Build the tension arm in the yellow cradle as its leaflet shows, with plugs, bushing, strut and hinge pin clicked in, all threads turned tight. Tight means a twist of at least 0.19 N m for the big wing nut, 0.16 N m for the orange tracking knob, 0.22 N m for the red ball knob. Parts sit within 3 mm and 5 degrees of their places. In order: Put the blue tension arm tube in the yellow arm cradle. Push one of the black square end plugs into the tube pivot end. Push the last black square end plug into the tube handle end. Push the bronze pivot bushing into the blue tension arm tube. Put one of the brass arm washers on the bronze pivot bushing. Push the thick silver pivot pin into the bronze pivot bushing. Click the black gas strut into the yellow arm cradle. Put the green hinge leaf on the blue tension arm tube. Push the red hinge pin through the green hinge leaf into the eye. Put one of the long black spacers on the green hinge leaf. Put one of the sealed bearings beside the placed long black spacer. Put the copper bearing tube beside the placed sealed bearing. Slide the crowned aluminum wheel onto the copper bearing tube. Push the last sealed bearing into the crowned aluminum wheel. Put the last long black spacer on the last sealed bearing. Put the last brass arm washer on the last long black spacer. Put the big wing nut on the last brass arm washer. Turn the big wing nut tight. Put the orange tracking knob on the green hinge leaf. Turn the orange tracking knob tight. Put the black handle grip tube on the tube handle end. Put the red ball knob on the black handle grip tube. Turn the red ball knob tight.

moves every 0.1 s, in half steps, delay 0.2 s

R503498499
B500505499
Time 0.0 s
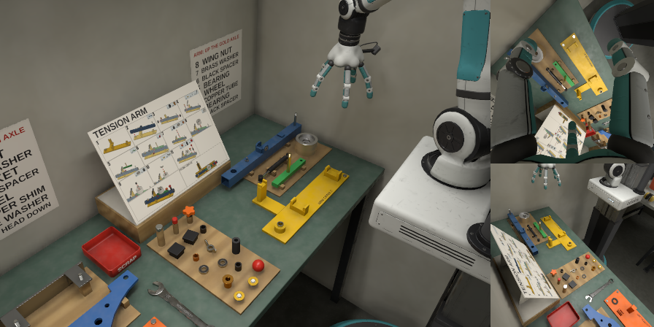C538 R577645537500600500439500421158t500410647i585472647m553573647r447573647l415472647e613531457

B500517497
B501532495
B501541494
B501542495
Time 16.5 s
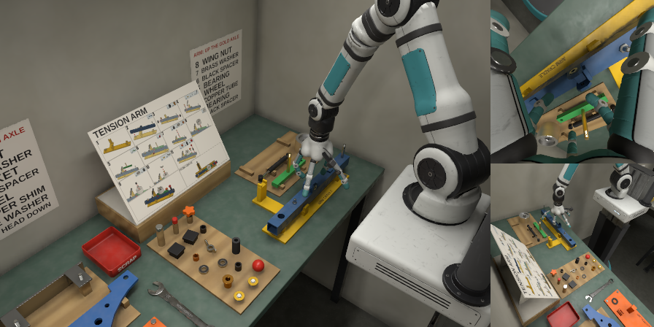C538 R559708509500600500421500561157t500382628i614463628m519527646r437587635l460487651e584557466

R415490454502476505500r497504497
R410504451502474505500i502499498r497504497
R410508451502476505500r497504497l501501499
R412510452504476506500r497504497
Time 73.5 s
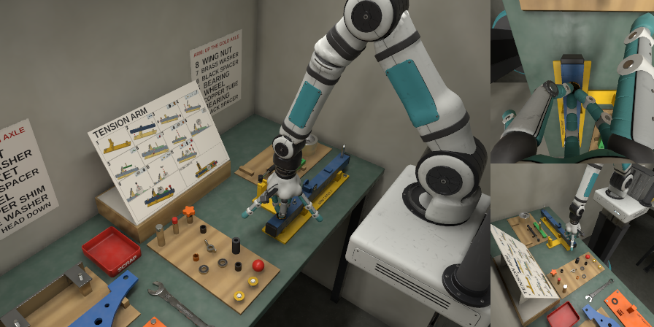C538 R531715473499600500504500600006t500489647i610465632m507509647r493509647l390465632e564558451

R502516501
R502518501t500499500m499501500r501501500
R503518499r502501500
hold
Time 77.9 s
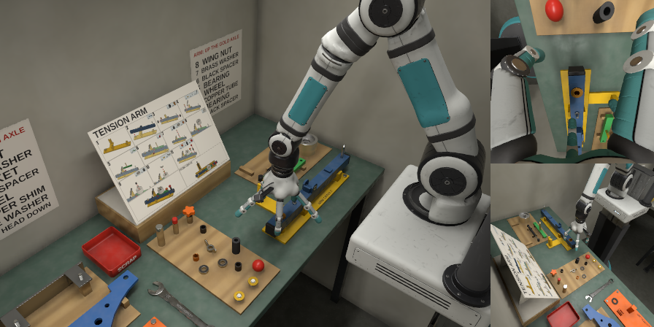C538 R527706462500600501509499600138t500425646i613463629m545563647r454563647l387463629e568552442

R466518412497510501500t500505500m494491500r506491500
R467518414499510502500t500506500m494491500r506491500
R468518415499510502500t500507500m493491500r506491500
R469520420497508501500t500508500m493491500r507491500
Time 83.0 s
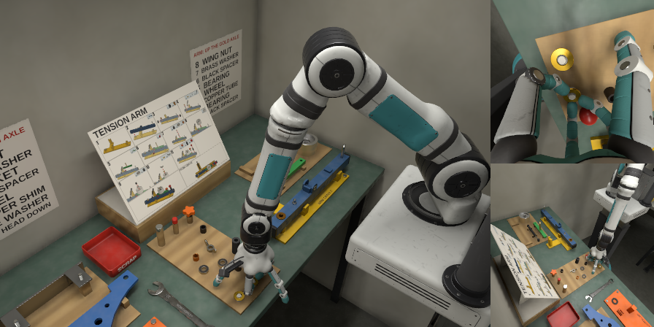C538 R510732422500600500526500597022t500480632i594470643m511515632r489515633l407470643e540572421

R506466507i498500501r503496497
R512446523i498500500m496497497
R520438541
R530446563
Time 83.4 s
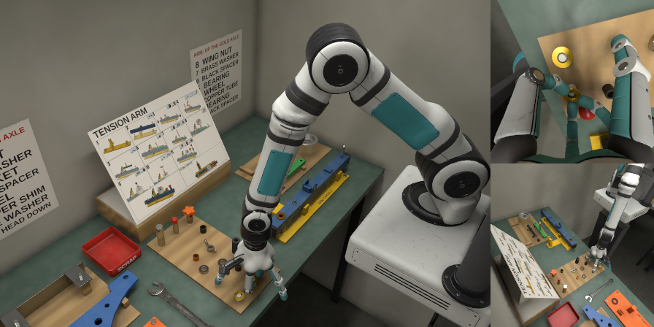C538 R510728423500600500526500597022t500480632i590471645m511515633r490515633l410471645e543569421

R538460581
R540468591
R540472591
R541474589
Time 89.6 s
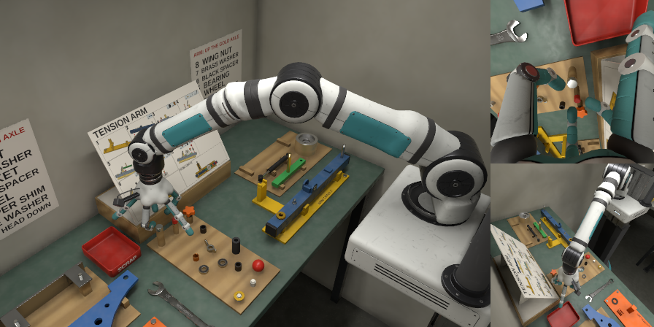C538 R442708457501600500526500596044t500470632i611464631m518524632r482524632l388464629e529596437

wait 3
R504512500t500501500i502500498m498498500r502497500
R503526499499500502500t500503500m497497500r503496500
R503536499m497497500
R503536499t500504500i502499498m497496500r503496500
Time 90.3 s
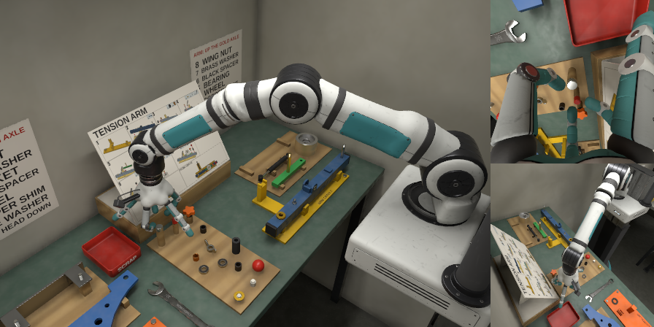C538 R442710457500600500526500596042t500470632i611464631m517523632r483523632l387464629e529596437

R503528499t500505500m497496500r503496500
R504518500t500505500m497496500r503496500
Rt500504500m497496500r503496500
R504500502t500504500m497496500r503496500
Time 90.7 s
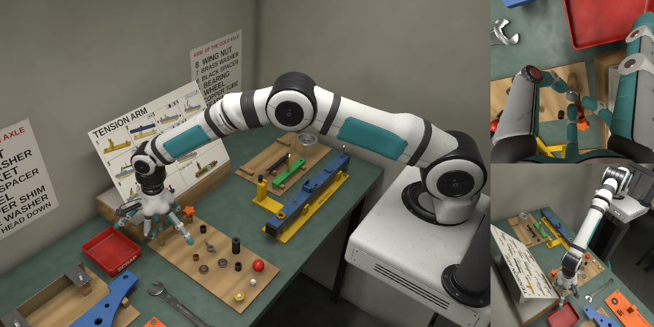C538 R442718457500600500526500596031t500476632i611464631m513519632r487518633l388464629e527601438

Rt500504500m497496500r503496500
Rt500504500m497496500r503496500
Rt500504500m497496500r501498500
Rt500504501m501500500r500500499
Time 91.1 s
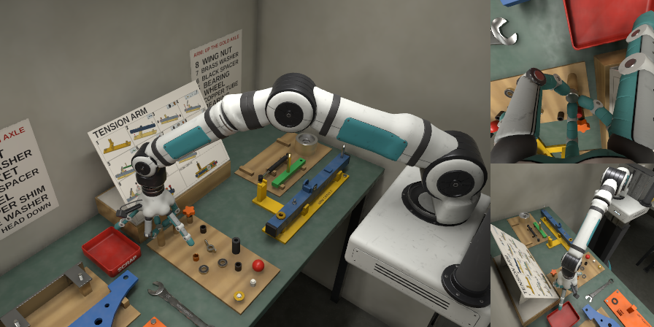C538 R442718457500600500526500596020t500481632i611464631m510514633r490514633l387464629e527602438

Rt500502499m498498498r502497498
Rt500506494i499500501m495494494r505493494l504501503
Rt500510490i496501504m492490491r508489491l506502505
Rt500511491i493502506m492489491r508490491l506502505
Ri493503506l506502505
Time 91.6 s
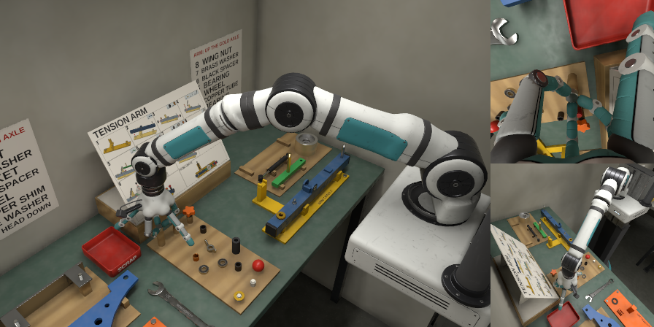C538 R442718457500600500526500596016t500483632i611464631m509513633r490513633l388464630e527602438

Ri494502505r508490492l506502505
R503494499i495502504l506502504
R503482499t500511491l506502504
R503466499l507502504
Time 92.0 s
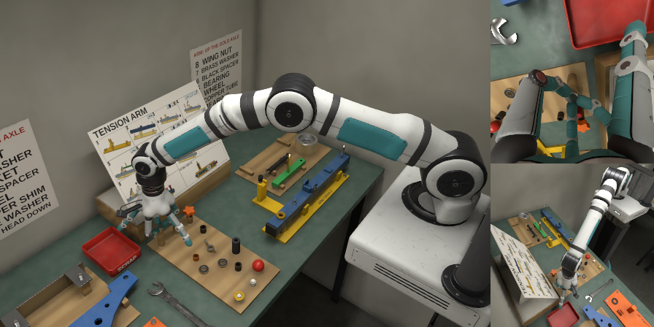C538 R442718457500600500526500596015t500484632i604466637m509512632r491512632l396466636e527602438

R503454499l507502504
R503450499l506502504
R504448500i499500500l505501503
R506448500l505502503
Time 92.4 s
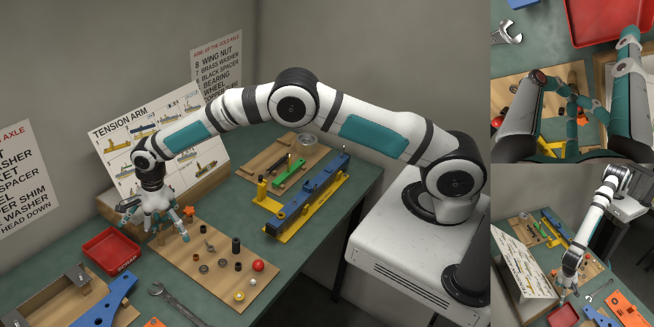C538 R442712457500600500526500596015t500484632i600467640m509512632r491512632l404469641e528598437

R517446505
R536448508i496501502l503501501
R566462513i494502503
R593482515
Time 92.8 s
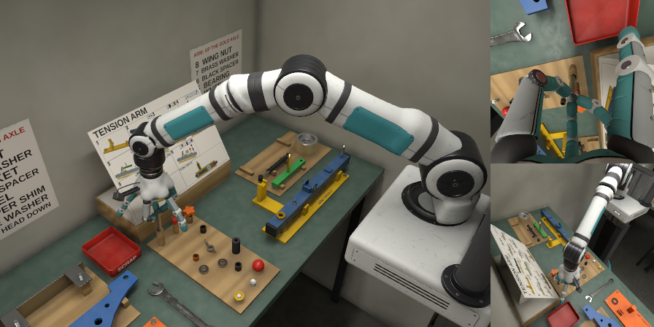C538 R443701457499600500526500597015t500484632i599468640m509512632r491512633l409471645e531590437

R605494518i495502503r509491491
R604496520i495502502
R603496517
R603496517
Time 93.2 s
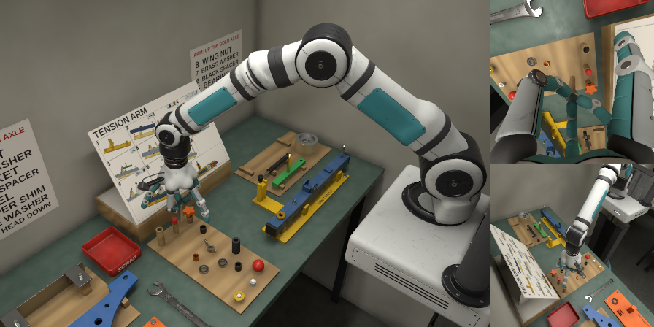C538 R461697461499600500526500596015t500484632i593470643m509512632r491512633l411471645e541574438

R605496518
R604496520
R604496520
R605498518
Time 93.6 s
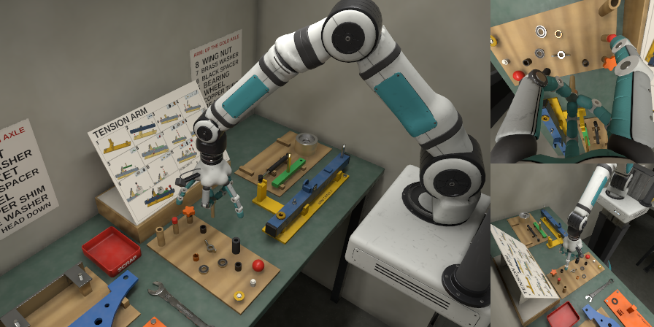C538 R484697465499600500526500596015t500484632i589471645m509512632r491512632l411471645e553562440

R603498517
R603496517
R599496518
R591498516501500498500
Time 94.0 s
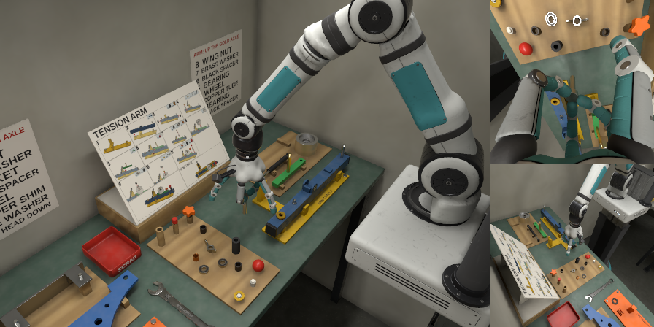C538 R506696469499600500526500597015t500484632i589471645m509512632r491512632l411471645e565554441

R576504515
R559510510m491491491
R539514506
R524512504
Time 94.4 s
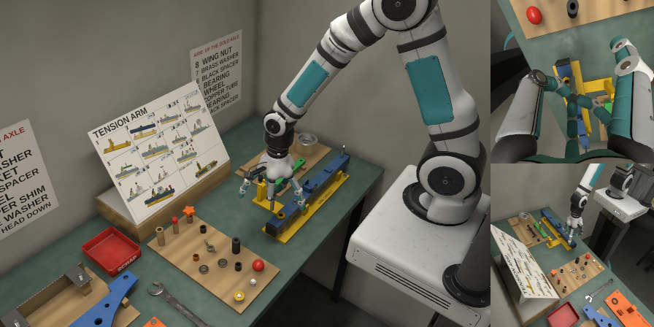C538 R526697472499600500526500597015t500484632i589471645m509512632r491512632l411471645e574549442

R512506503
hold
hold
hold
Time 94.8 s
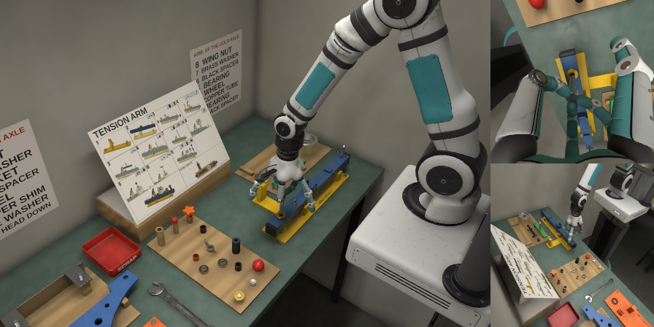C538 R531699473500600500526500597015t500484632i589471645m509512632r491512633l411471645e575549443

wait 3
R504510502498500499500
R504520502
R504518502497500501500
R504512502
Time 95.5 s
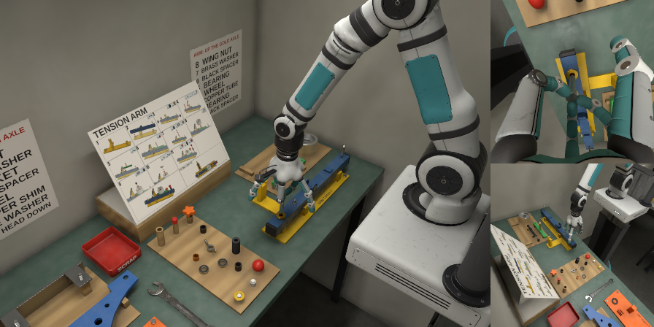C538 R532700473500600500526500597015t500484632i589471645m509512632r491512633l411471645e574550444

R504508502
R504506500
R504504500
hold
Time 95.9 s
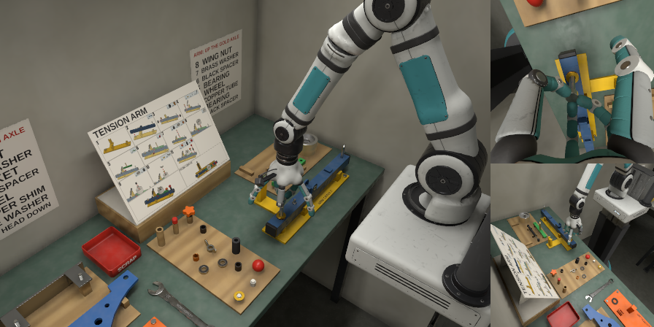C538 R532704473500600498526502597015t500484632i589471645m509512632r491512633l411471645e571552446

hold
hold
R503510499
R502524501
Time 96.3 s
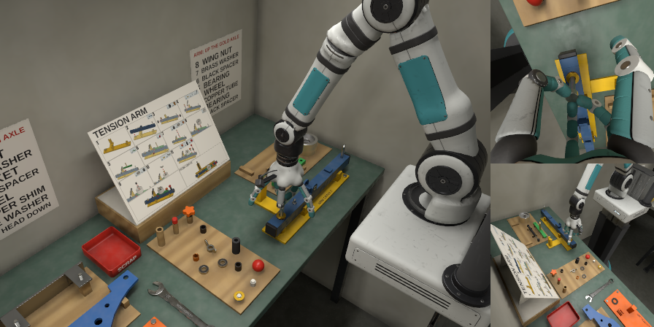C538 R532705473500600498526502597015t500484632i589471645m509512632r491512633l411471645e571552446

R502530501
R502532501
R503532499
R504532500
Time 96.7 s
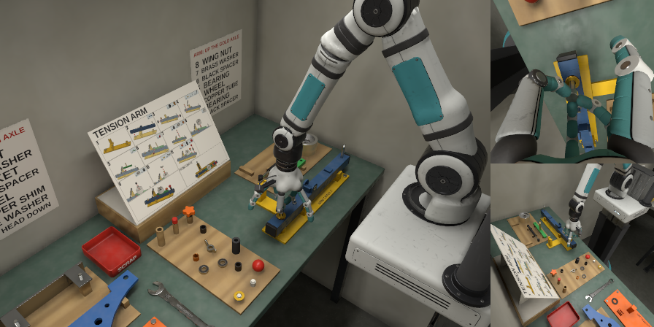C538 R532710473500600498526502596015t500484632i589471645m509512632r491512633l411471645e568555449

R504526500
R504518500
Rm490491490
hold
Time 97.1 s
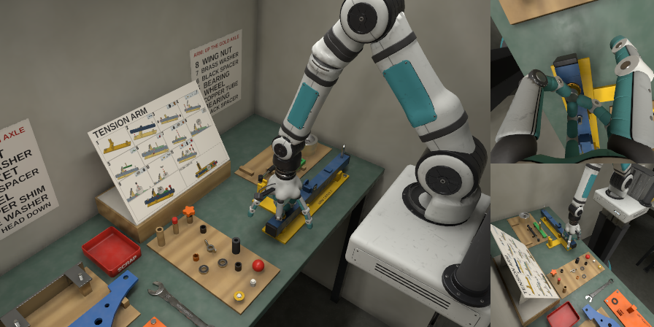C538 R532717473500600498526502597015t500484632i589471645m509512632r491512632l411471645e563560452

hold
Rt500506496m495495495r504495496
Rt500500501m500499500r500499500
Rt500499500m500501500r500501500
Rm500501500r500501500
R502500501t500499499m500501500r499501500
R502500501i502499499m500501500r499501500l498499499
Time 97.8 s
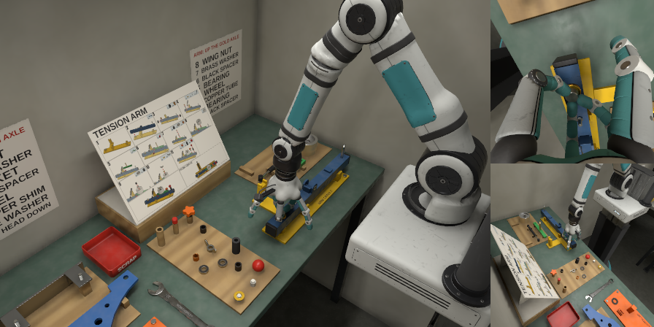C538 R532718473500600498526502597017t500482633i589471645m510513633r491513633l411471645e563560453

Rt500495500i504499498m503505500r496505500l496499498
Rt500491500i514496493m506508499r495507499l488496494
Ri514495492m504506500r496506500l487496492
Rt500498500i513496491l485495490
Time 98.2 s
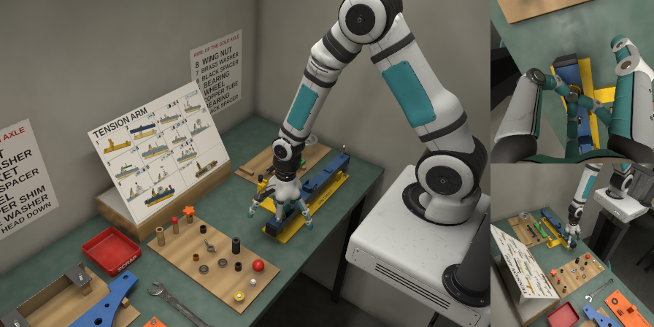C538 R532718473500600498526502597022t500480632i590471644m511515633r489515633l410471644e562560453

R502496501i511496491l488496491
R502482501t500502501
R503464508500498500500i506498495l495498496
R503456534497486497500l497499497
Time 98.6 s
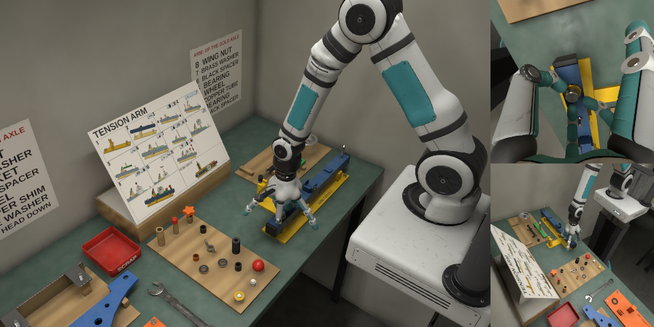C538 R532718473500600498526502597035t500474632i607465634m515520633r486520633l393465634e562560453

R502458562494474493500
R500470589490464492500
R499480601489458491500l496499497
R500486604489456491500l496499496
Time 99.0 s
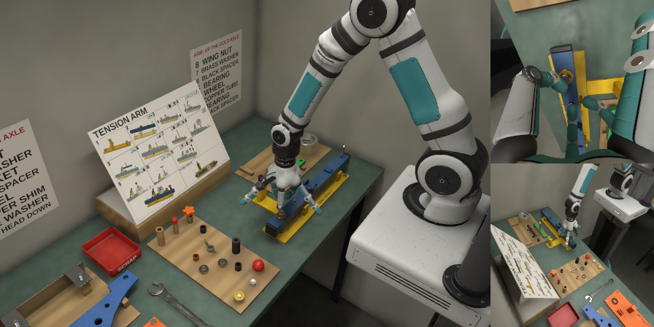C538 R532709480503600497516503599034t500475633i612464630m515520633r486520633l389464631e568557453

R500486604488456493500l497499497
R500488604488456493500
R500492604487456495500
R500498604485456494500
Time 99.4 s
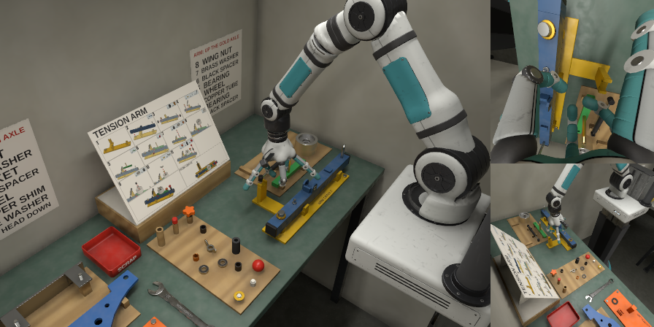C538 R531706503511599489483513598034t500475633i612464629m515520633r486520633l387464629e568564464

R500504602484458496500
R499520600484460496500
R500534593486462496500
R500548582487466499500
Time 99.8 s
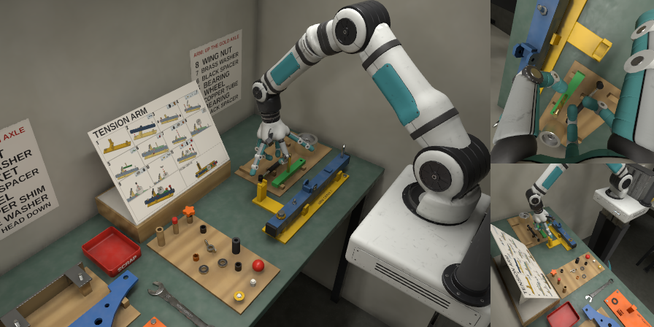C538 R531705526520596482453525585034t500475633i612464629m515520633r486520633l387463629e565577477

R501556570487470499500
R500554552492478499500
R500546537496484500500
R500534522497490501500
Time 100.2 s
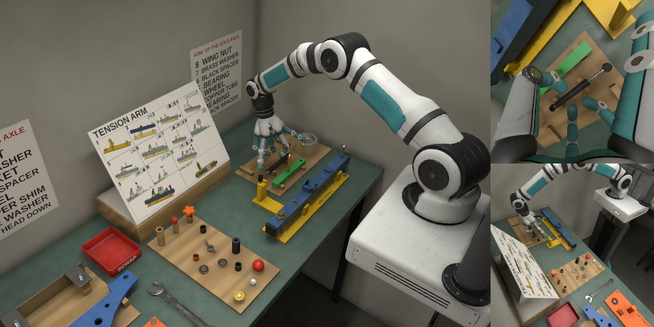C538 R531715545527594477433535565034t500475633i612464629m515520633r486520633l387463629e562600489

R502522512497494501500
R500508504500498500500
hold
R501498498
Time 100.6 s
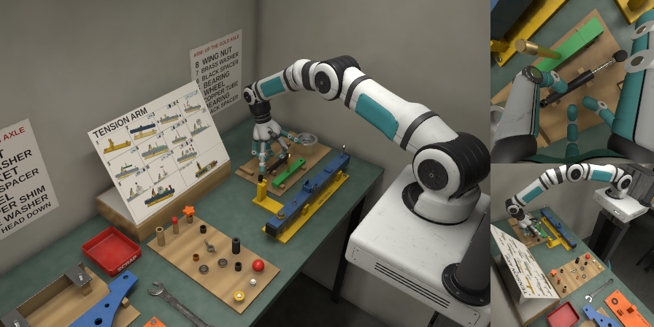C538 R531723551529593476428538558034t500475633i612464629m515520633r486520633l387463629e562615492

hold
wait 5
R501498498
R499498497
hold
